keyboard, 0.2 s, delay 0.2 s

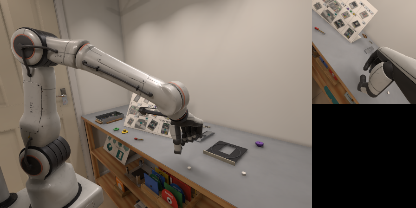R 86 338 590, 3 100 7, 46 -7 89, 8, tips 25 45 155, 25 88 157, 9 62 105, -14 57 94, -31 56 84. Base. Camera 419, -2 23 97, 100 7 0

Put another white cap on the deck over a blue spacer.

> d6 f21 s7 q1 x1
